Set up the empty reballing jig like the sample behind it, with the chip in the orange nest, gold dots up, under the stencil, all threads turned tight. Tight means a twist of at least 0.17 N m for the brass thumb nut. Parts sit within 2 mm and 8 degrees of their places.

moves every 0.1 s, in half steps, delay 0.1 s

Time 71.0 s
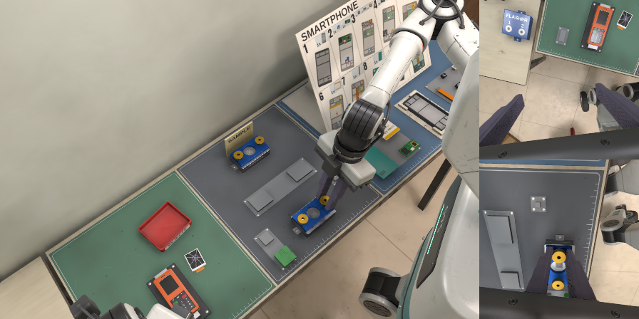C556 R535725372483598489553500415023e591648439 L461680274500600500548500588128e511619218

hold
hold
R500500500500500500500
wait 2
R500500500502500496500
R500500500505500494500
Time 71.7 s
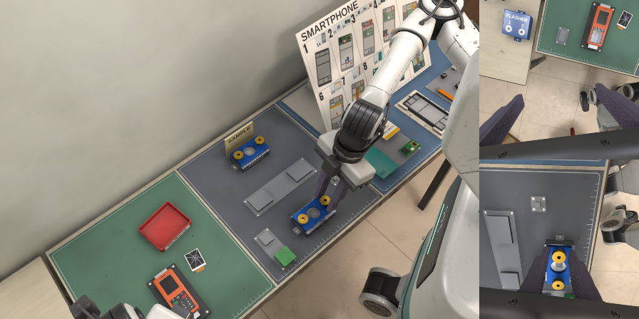C556 R535725372483598489553500415033e591648439 L461680274500600500548500588128e511619218

R500500500507500490500
R500500500508500488500
R500500500507500490500
R500500500507500490500
R500500500508500488500
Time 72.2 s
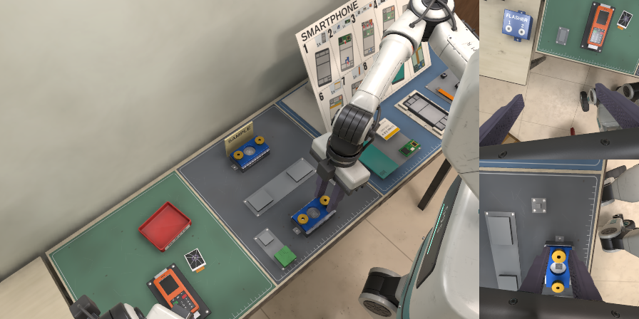C556 R535725372492600495553500415033e584646435 L461680274500600500548500588128e511619218

R498500499508500488500
R500500500504500491467
hold
hold
hold
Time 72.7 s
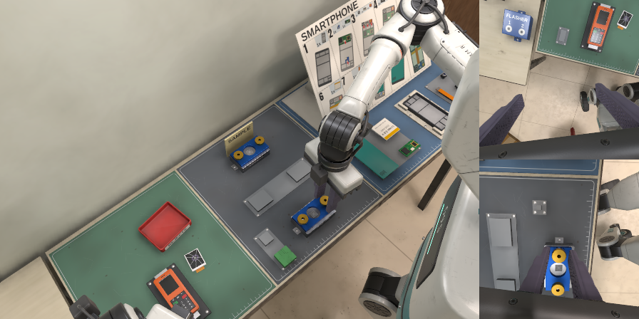C556 R535725372500600500553500415033e578645432 L461680274500600500548500588128e511619218

hold
hold
R498502499500524500500
R498502499500566500500e499492497
R500504500500596500500
